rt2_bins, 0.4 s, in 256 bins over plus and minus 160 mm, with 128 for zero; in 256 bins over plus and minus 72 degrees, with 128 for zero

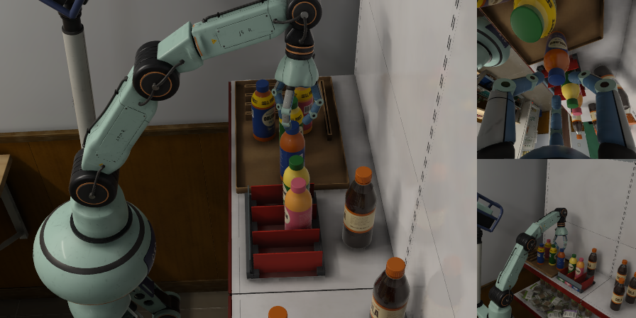R 480 -57 193, -11 -27 -96, 61 -78 14, 45, tips 0 -31 146, 27 15 147, -27 15 146. Base. Camera 393 -1190 1199, -3 71 -70, 100 -2 -6

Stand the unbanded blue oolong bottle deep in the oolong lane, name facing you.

0 128 128 112 128 129 128 174 128 128 128 128 128 128 128 128 128 128 128 128
